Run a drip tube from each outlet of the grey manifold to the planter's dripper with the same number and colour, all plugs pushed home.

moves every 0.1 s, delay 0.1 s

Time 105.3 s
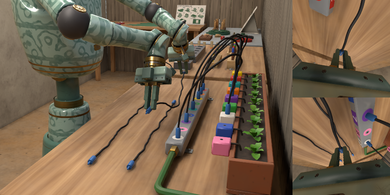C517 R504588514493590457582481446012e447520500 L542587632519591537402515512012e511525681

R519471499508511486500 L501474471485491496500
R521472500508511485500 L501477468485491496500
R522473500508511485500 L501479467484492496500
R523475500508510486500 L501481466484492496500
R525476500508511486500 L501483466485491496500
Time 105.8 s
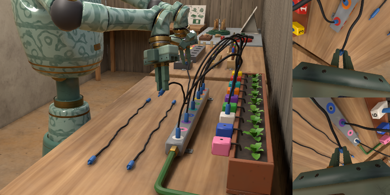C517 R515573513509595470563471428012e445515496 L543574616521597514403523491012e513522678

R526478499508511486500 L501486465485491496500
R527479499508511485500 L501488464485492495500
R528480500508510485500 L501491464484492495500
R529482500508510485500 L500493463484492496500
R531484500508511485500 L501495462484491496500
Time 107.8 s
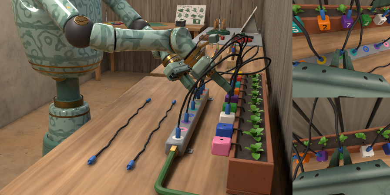C517 R563575512574565483478500402012e451531510 L543590556556565448432499427012e493545655

hold
hold
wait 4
L500500501
hold
hold
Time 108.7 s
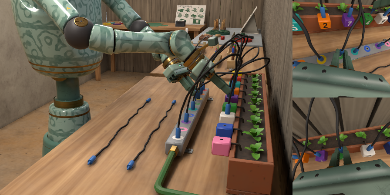C517 R563576512575564483478500402012e451531510 L544591557555565448432499427012e493545655

hold
R501500500 L500500500
R503501500 L500502499
R502502500 L500504499
R500503500 L499506499
R499505500 L499506500
R500506500 L499506501
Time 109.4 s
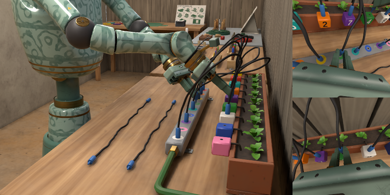C517 R564577512575564483478500402012e452531511 L544592556555565448432499427012e493545654

R500507500 L499506501
R500507501 L499507501
R499506501 L499509501
R500508500 L499511501
R500510500 L499511501
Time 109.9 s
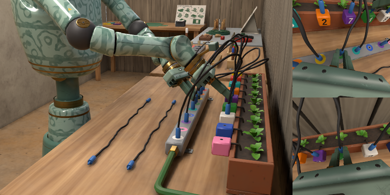C517 R564580512575564483478500402012e452533513 L544595556556564447432499427012e492545653

R500512500 L500514501
R500513500 L500516501
R500515499 L500518501
R500518499 L500518501
R500520499 L500519502
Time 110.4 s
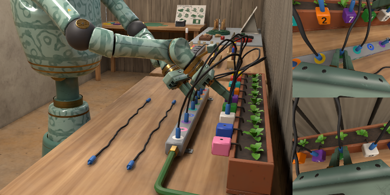C517 R564581512577562483478500402012e452533514 L544596556557562446432500427012e491546653

R500522499 L500520502
R500522499
hold
R500520499 L500519501
R500514499 L500513501
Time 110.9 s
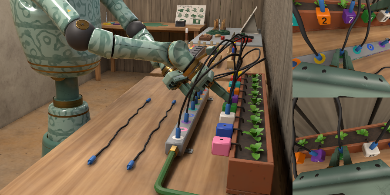C517 R564582512577561482478500402012e452534514 L544596556558561446432499427012e491546653

R500507500e502495497 L500506501
R500502500 L500501500
R500498500 L499497500
R500497500 L499496500
hold
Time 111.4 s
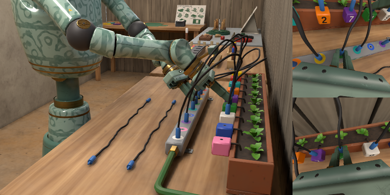C517 R564582512575564483478500402012e452533512 L544596556556565448432499427012e492546653

hold
R500497501500500500516 L499497500500500499516
R500498501
R499499501
R498501500 L499501502
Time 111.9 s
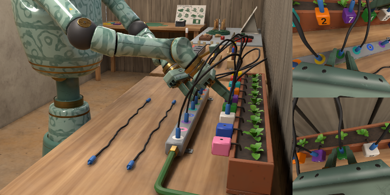C517 R564581512575564483478500402028e452532513 L544595556556565448432500427028e492545653

R497500500 L498500502
R495498501 L497499503
R488495503 L492496507e501502511
R478491505 L487493513
R465487508 L480489520501500500500
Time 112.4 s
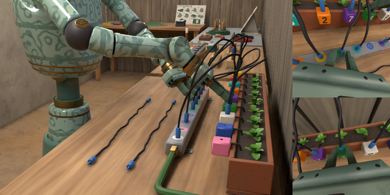C517 R561580513575565483478500402028e447533509 L541594558556565448432500427028e492547658

R456482510 L474486524502501501500
R452480511 L474486524505503501500
R452481511 L478488524508504502500e503500522
R456483510498498503500 L484491524511506503500
R462485508496496506500e479486482 L488492525513508504500
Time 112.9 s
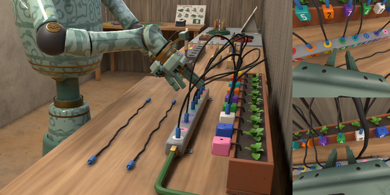C517 R537570518575565483478500402028e428533498 L529588571552570451429504430028e492549671

R469488506495493509500 L491494527514508504500
R474490505494491512500 L492495528514508504500
R477494506492489514500 L493497528514508504500
R478497507492488515500 L495497528514508504500
R478500508492489515500 L496497528514507504500
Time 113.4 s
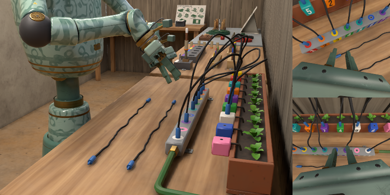C517 R522565521564576486495486401028e425525492 L525585585541584463419515444028e496545678

R479503509492489514500 L495497528514507504500
R480505510491489514500 L495498529515508504500
R481506510492489515500 L497499529515508504500
R482507510492489515500 L497499529514508504500
R482508510492489515500 L497499528514507504500
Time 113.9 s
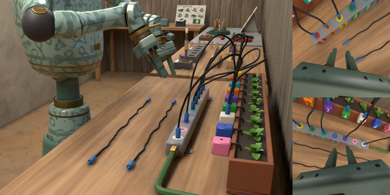C517 R512567526546588485520473406028e429523492 L523585600532593481411522460028e500540684

R482509510492489514500 L497499528514507504500
R483510510492489514497 L497500528514508504497
R484511510491489514500 L498501529514508504500
R485511510491490514500 L498501528514507504500
R485511509492490514500 L498501528514507504500
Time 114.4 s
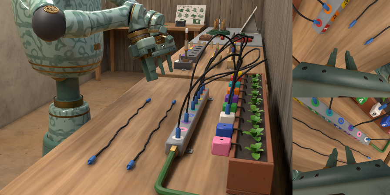C517 R503573531526594478546467417025e436523495 L521585615525597501405524479025e503535688

R485512509492489514497 L497502527514508504497
R486513510492489514500 L498502527514508504500
R487514510492490514500 L498503528514507504500
R488514509492490514500 L498504527514507504500
R489515509492489514497 L499504527514507504497
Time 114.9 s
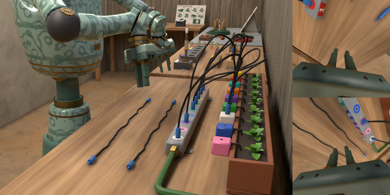C517 R496580536508594467569471433022e444525501 L520586630520595522402521498022e505531691

R489516509492489514500 L498505526514507504500
R490516508492489514500 L498506526514508504500
R491516508491489513500 L498508526514508504500
R492517507492489513500 L499510525513507503500
R493519507492489514500e519501519 L499512523513507503500
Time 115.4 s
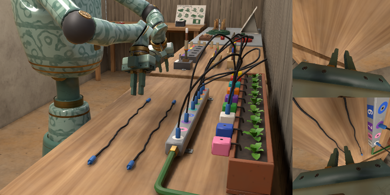C517 R491588541493588453587482453019e453528510 L520590644518588543402512516019e506529692

R494519505492490514500e519500521 L499514521514507504500e504497495
R496517504493491512500e514504520 L499515517512507503500e503499492
R497516503494492510500e511505519 L500515512510506503500
R498513502496494507500e509503515 L499514506508504502500
R500509501497496505500e506501510 L499511503505502501500
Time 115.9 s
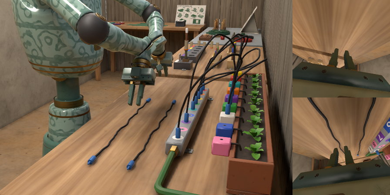C517 R488598543483578440595498470019e461529520 L520598653520578559404502529019e506531688

R500505500e503501505
L500501500500501500500
L500500500
L499500500500500500500
hold
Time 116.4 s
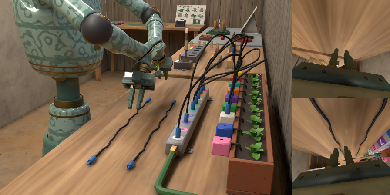C517 R488600543482576438596500473019e461529521 L520600653521577561405501531019e506532688

B500495500
B500487500
B500477500
B499468499
B499460499
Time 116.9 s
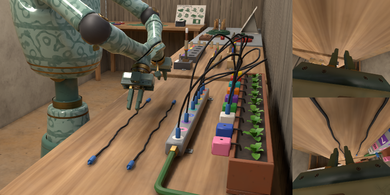C517 R486600537482576438596500473019e459529513 L518600647520577561405501531019e503532679

B499454499
B500449500
B500445500
B499443499
B499442499
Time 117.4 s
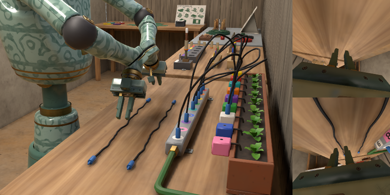C517 R478600512482577438596500472019e450529487 L510600622521577561405501531019e495532653

B499444499
B500448499
B499452499
B499458500
B500465500
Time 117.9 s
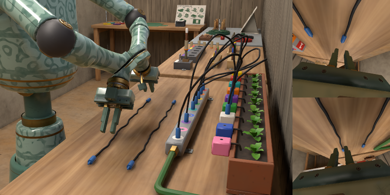C517 R469600485482577438596500472019e441529461 L501600595521576561405501532019e487532628

B500474500
B500483500
hold
L500500502
hold
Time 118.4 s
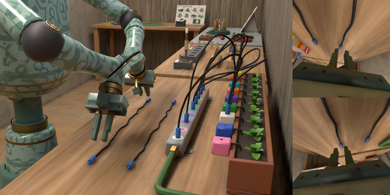C517 R466600476482577438596500472019e439529454 L498600586521576561405501532019e484532620

hold
hold
hold
hold
hold
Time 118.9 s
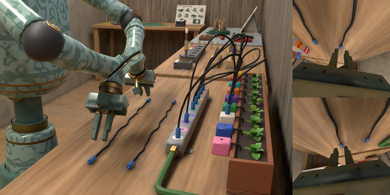C517 R466600476482577438596500472019e439529454 L498600586521577561405501532019e484532620

R497502491 L503503508
R494506482 L506506515500501500500
R492512477 L507512519
R492516477 L506516519500502500500
R494516482 L504516514
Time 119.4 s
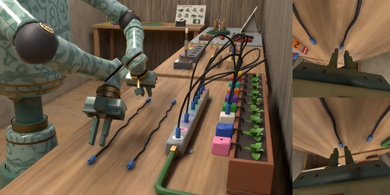C517 R464604469482577438596500472019e433532449 L501604592521577561405500532019e481534626

R497513491 L502512506
R499510497 L501509501500500500500
R500507500 L500506500
R500503500 L499503500
L499501500
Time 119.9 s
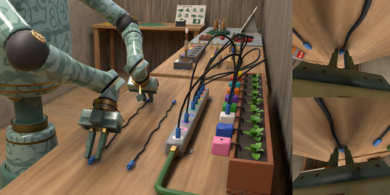C517 R463609465482577438596500472019e431534449 L502609595522577560406500534019e480536626

hold
R500501500500499500481 L500500500500500500481
hold
hold
L500500500
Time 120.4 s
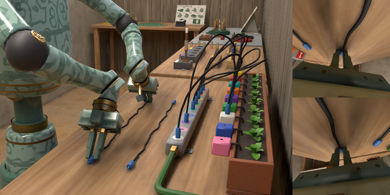C517 R463609465482576438596500473012e431534449 L502609595522577560406500534012e480536626

hold
hold
R501492500502502498500 L500493500498499500500
R502483500503505497500 L501484499496497499500
R504473500506509494500 L502475497492495498500
R507468500509512492500 L503470494489494497500
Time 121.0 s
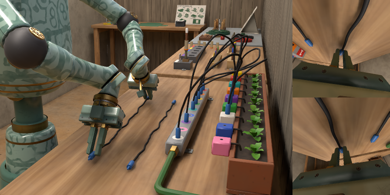C517 R464603465482580443594497466012e431530445 L502604594521580556405504530012e481533630

R511465500510514491500 L504468492487493497500
R514467499510515492500 L505470490487492497500
R517469500510515491500 L507472487487492497500
R519470500510514491500 L508473485487492496500
R521472500510514491500e496488490 L508474483487492496500
